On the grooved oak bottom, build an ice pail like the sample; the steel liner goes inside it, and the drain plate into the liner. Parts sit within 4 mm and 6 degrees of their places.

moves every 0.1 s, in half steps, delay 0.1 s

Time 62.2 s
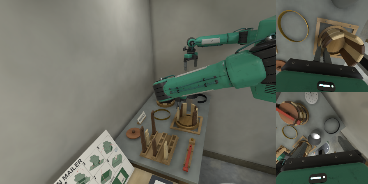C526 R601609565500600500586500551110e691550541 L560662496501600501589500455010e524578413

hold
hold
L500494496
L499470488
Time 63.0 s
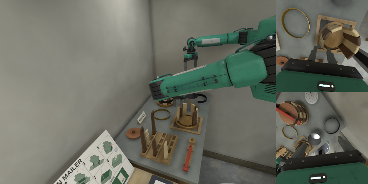C526 R601609566500600500586500552110e691550541 L557654489501600501589500454034e517574406

L444490368e440476389
L446494372
L446494372
L447494370
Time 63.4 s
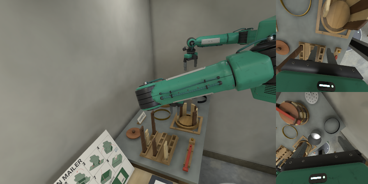C526 R600609565501600500586499552110e691551541 L545651462501600502589500455034e504569381

L446494369
L446492372
L446492372498498499500
L446494373e506460378
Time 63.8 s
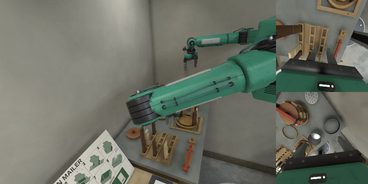C526 R601609565501600500586500551110e691551541 L533650434501600502589500455034e499564351

L452496383e513460390
L468508418
L482520455
L494518481
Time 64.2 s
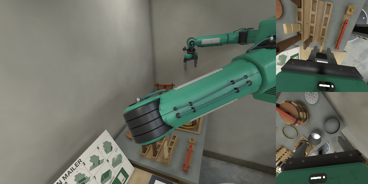C526 R600609565501600500586499551110e691551541 L523650410501600502590500456034e501556327

hold
hold
L501498498
hold
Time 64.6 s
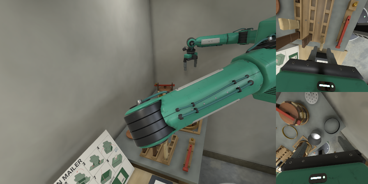C526 R600609565501600500586499552110e691551541 L522653407501600501590500456034e502556325

hold
L501518498
L500538500499500502500
L500544500
